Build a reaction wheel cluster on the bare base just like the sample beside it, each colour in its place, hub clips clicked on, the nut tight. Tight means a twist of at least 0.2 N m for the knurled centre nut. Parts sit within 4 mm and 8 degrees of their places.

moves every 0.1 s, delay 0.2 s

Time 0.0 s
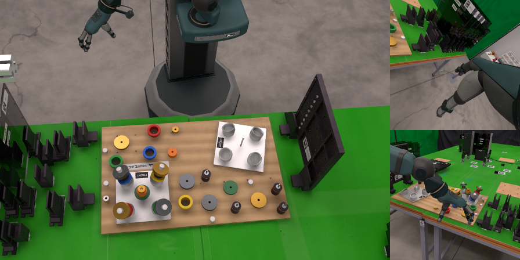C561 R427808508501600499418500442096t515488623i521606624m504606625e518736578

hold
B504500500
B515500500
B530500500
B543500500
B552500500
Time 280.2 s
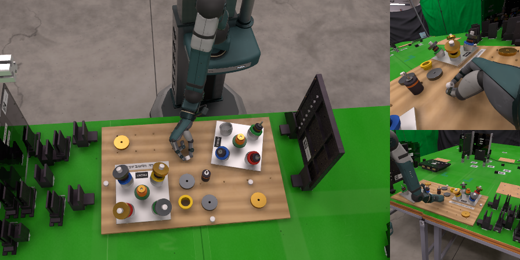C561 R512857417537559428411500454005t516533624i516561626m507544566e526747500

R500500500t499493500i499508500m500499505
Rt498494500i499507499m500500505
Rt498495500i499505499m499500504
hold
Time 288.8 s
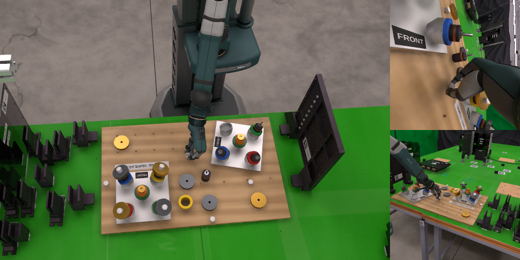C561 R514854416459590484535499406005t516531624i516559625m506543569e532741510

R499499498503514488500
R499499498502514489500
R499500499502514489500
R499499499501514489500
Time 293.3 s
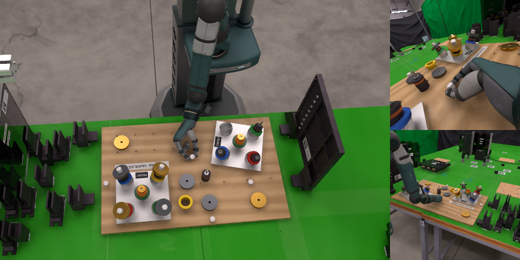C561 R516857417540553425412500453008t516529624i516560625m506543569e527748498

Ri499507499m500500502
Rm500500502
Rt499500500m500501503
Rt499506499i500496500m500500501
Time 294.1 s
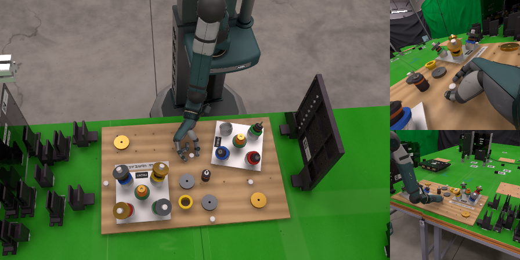C561 R516857417540553425412500453016t516525624i515570625m507543573e527748498

R500495500m500501498
R500486500
R500480499501498503500t500501500i500499500
R501478497504496507500
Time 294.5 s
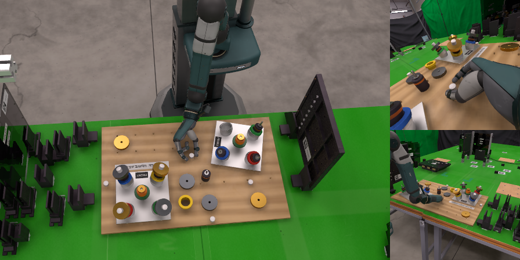C561 R516857417540553425412500453013t515528623i515567625m507543569e527748498

R501480496506494510500t500499500m500499505
R502483496507493511500t500497501i500501501m500500502
R502485494508492512500m500500502
R502486493509492512500m500500502
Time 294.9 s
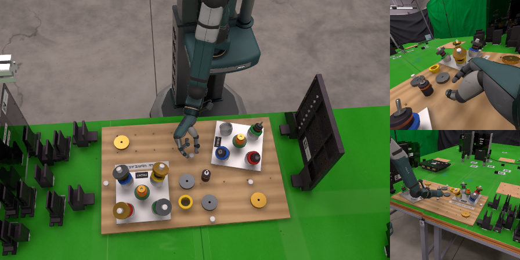C561 R516848416538561430414495449012t515528623i515567625m507544569e529742509

R501487493510491512500m500500502
R501487491510491512500m500500502
R501491493507494508500m499500502
hold
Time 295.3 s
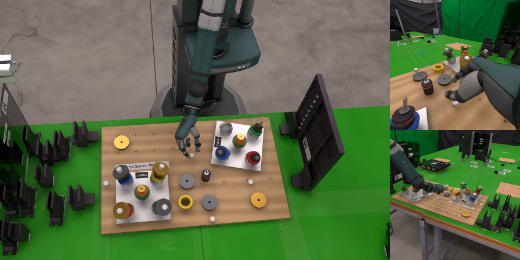C561 R517843414534576444423488437016t515525624i515568626m507543573e532739516

hold
R500500500500500500500
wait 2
R499498495502498502500
R499496489504496504500
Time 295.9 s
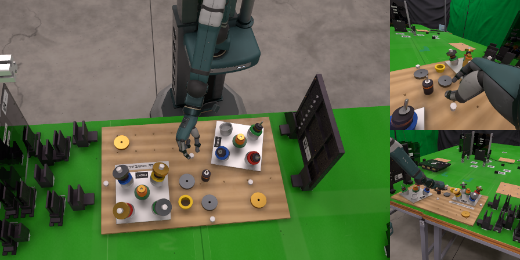C561 R517841412532581451428488432016t515525624i515568626m506543574e532739518

R499494483506494507500
R498493480508492508500
R498492477510491509500
R498492476510490509500
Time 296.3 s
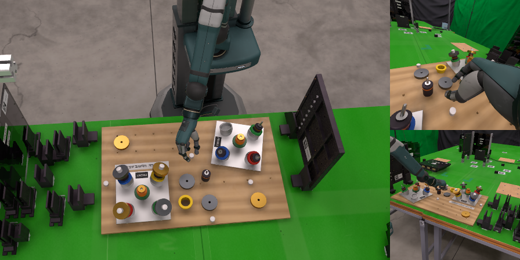C561 R516839408530586458432488427016t515525624i515568626m506543574e532739516

R498492477510490508500
R498492478509490508500
R498493480508491507500
R499494483507493505500
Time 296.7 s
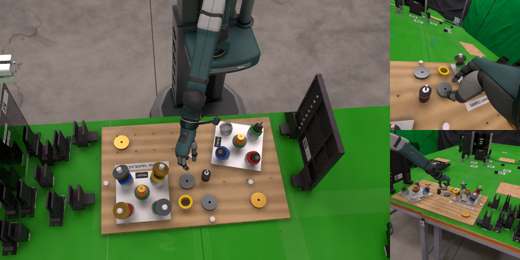C561 R515837400524593474443491418016t515525624i515568626m506543574e531742510

R499496488505495503500
R499498492503496502500
hold
R500499499
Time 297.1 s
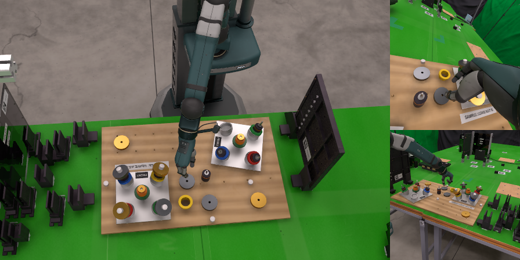C561 R514834392518598489455498411016t515525624i515568626m506543574e530745503

R500499500500500500500
hold
hold
Rt500496501i500506501m500501503
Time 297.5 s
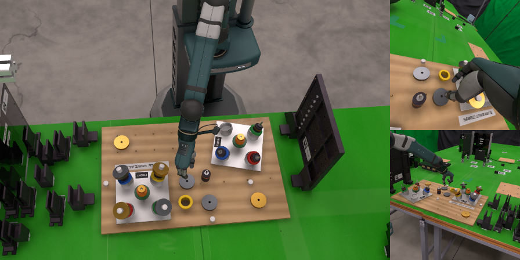C561 R514834392517598491457499410016t515525624i515568626m506543574e529745502

Rt500488502i500515502m499503520
Rt500475501i502526501m498523542
Rt501471499i505528498m498555546
Rt501478498i502521497m499553531
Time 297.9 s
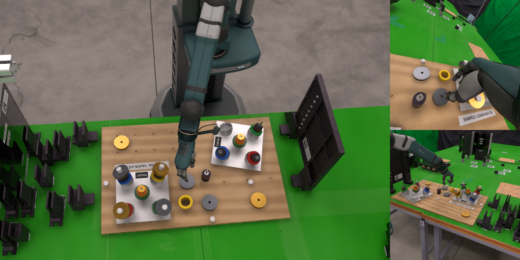C561 R514834391517598491457499410028t515518626i516579628m505543586e529745502

Rt500487498i504513497m500536510
Rt500492498m500514500
Rm500510499
hold
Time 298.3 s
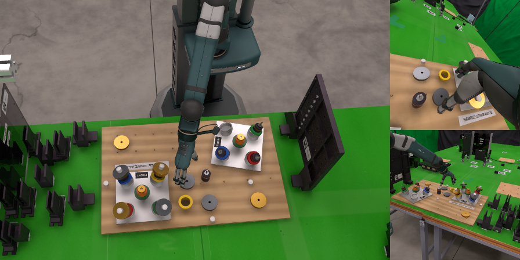C561 R514834392517598491457499410093t516492624i520604625m504597626e529745502

hold
R500511500t500511501i500488501m500488500
R500522500m500488500
R500530500t499514501i500487500m500488500
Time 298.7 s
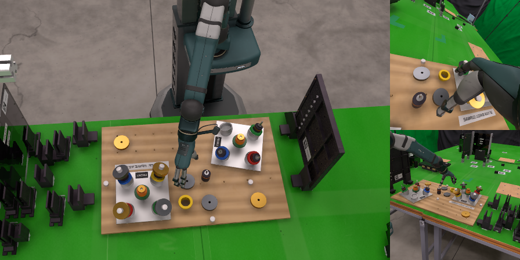C561 R514834391517598491457499410096t516488623i521605625m504606625e529745502

R500532500t499503500i500501500m501500500
R500526500499500500500t500504500i500499500m500498500
R500518500t500504500i500496500m500495500
R500508500t500504500i500497500m500495500
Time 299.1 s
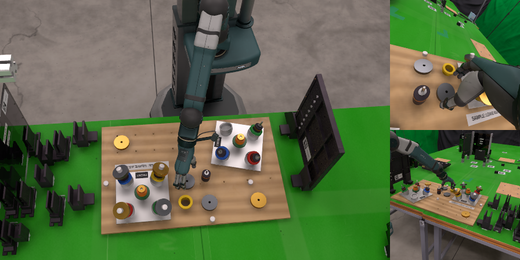C561 R514847391517598491457499410077t515501625i521593626m504594625e528748497

Rt500503500i500497500m500496500
R499500500t500502500m500499500
Rt500503500i500498500
Rt500501500i500501500m500499500
Rt500503500i500499500m500498500
Rt500499500m500499500
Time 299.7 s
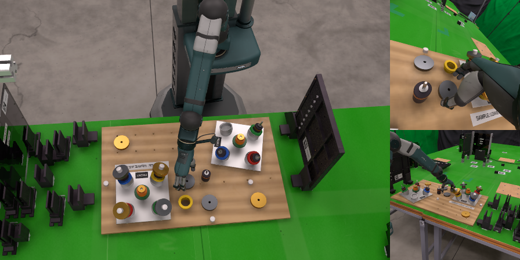C561 R513850391517598490457498410067t515507625i521589626m504589625e528749495

hold
R500501500
R500507500
R501514501
R501514501
R500511500
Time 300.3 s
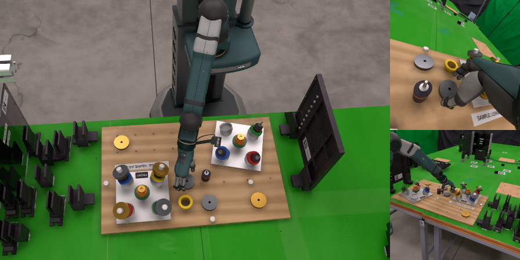C561 R513852391517598490457498410067t515506625i521588626m504588625e528750495

R500506500
hold
hold
R500501500t500504500i500496500m500495500
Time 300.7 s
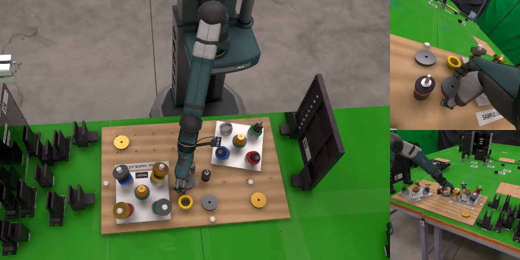C561 R514856392517598490457498410067t515506625i521588626m504588625e528751492

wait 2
Rt500504500i500496500m500495500
Rt500504500i500496500m500495500
Ri500496500
Rt500504500i500496500m500495500
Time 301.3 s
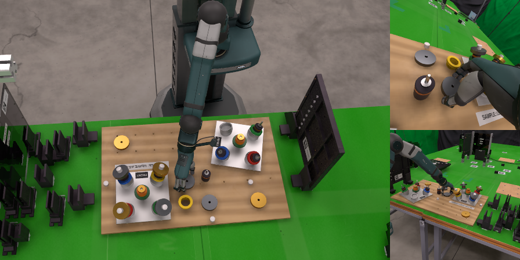C561 R513856392517598490457498410057t515511625i521583626m504583625e527751493

Rt500504500i500495500m499500500
Rt500502500i500498500m500499500
Rt500509499i500495499m500497500
Rt501516497i500490498m500494499
Rt501518497i500488498m500493499
Rt501519497i499487498m500491499
Ri499486498
R500498500t502518497
R500493500
R501484500
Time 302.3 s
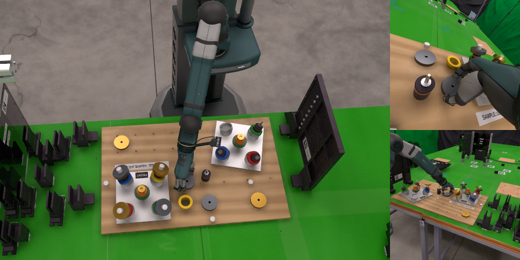C561 R513856392517598490457498410050t515515624i521579625m504581625e527751492

R501475500
R500477500
R500487500
hold
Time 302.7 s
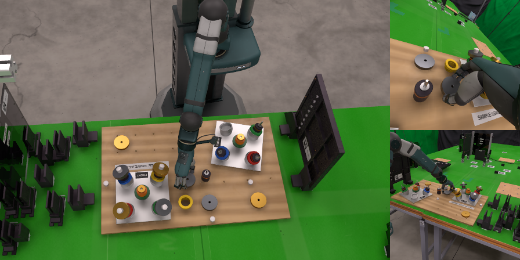C561 R514850392517598490457498410049t516515624i521579625m504580625e528749495

R500499500
hold
R500493500
R500482500
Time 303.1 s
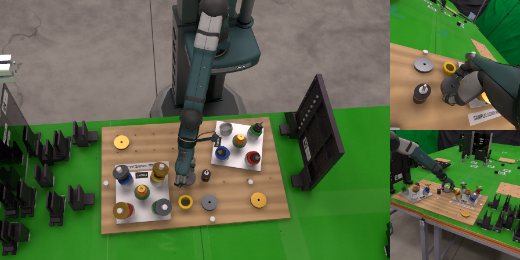C561 R514847392517598490457499410049t516515624i521579625m504580625e528748497

R504470504500498501500
R511461510499496502500
R521464518498492504500
R532476526498488506500
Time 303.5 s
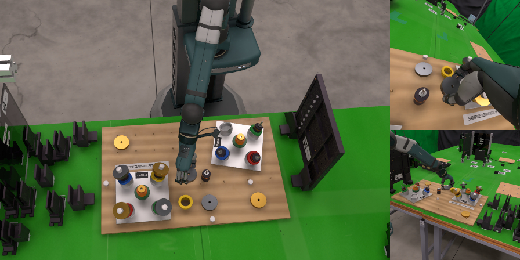C561 R514840392517598490458498409049t516515624i521579625m504580625e529746500

R539487531498485507500
R540493533498484507500t500519497i500487498
R540496533498484507500
R540497531499484507500
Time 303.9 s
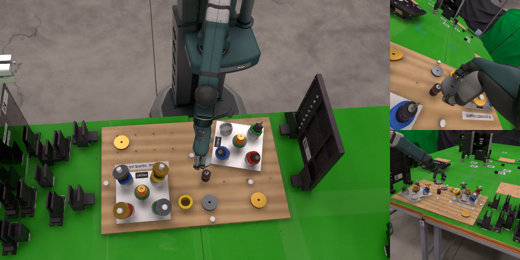C561 R526829402510599489474492404049t516515624i521579625m504580625e534740514

R540496531499483507500
R539496530499483507500
R538496529500483506500
R537497528501484506500
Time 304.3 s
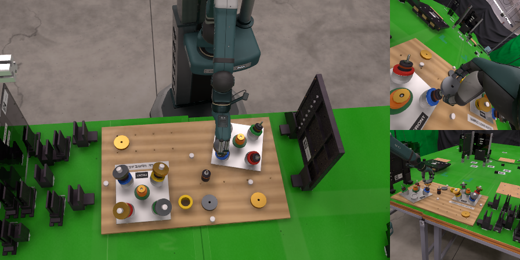C561 R545827417501599488502488401049t515515624i522579625m504580625e537737528

R536497528501483506500
R535497528501483507500
R535497527501483506500
R535497526501483506500
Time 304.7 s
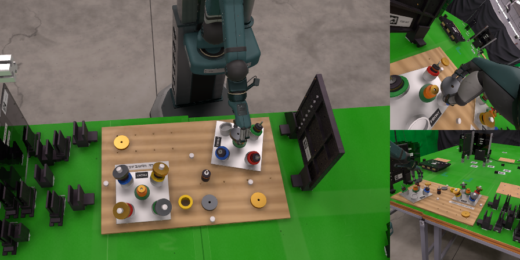C561 R559826428493599488528490404049t515515624i522579625m504579625e538736537

R534497526502483506500
R533497526502483506500
R533497526502483506500
R533497526503483506500
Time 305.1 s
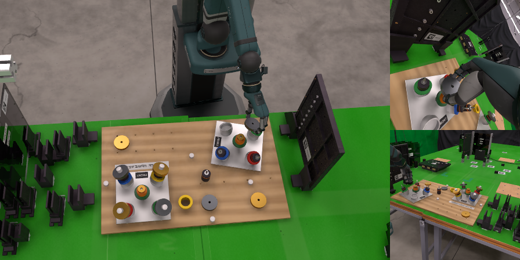C561 R573825439487598487552496414049t515515624i522579625m504579625e536735543

R528502522503485506500
R520512515502489504500
R511517507501494502500
R503516501
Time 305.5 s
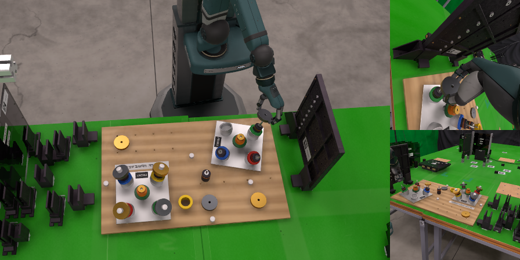C561 R584825448481597487570504429049t515515624i522579625m504579625e535736545

R499511499500500500500
hold
R500501500
hold
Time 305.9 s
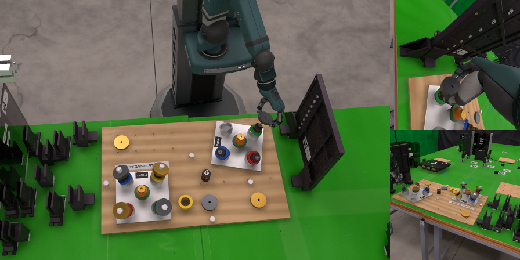C561 R585831448480597486572505431049t515515624i522579625m504579625e537735541

hold
hold
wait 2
R498500500499497502500
R497501499499495504500
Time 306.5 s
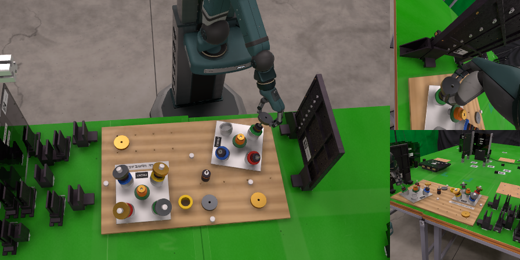C561 R585832448480597486572505431049t515515624i522579625m504579625e537735541

R497503498499496503500
R498504498499499501500
R498504499
R498503499500501500500
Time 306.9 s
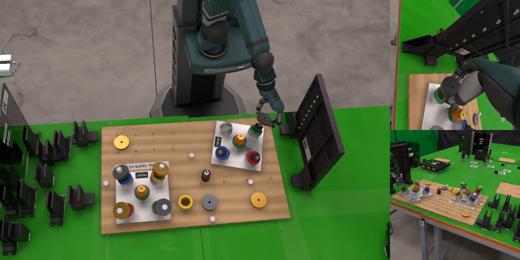C561 R584832448477596485575507434049t515515624i522579625m504579625e537735541

R497504498
R497506498499501500500
R497507498
R497507498500501500500
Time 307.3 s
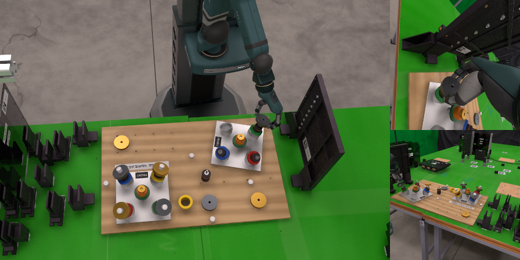C561 R583835447477596484574507434049t515515624i522579625m504579625e538735539

R497506498500502500500
R498505498
R499502499
R499500500499500500500
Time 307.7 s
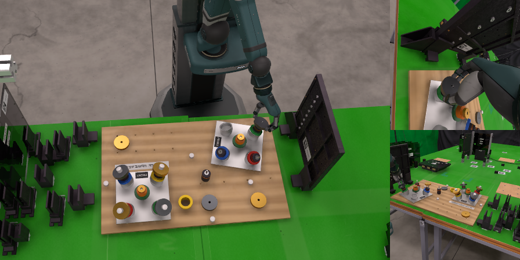C561 R582838446477596484573506432049t515515624i522579625m504579625e539736537

hold
hold
Rt501514498i498490499m501494499
Rt500505500i499497500m500498500
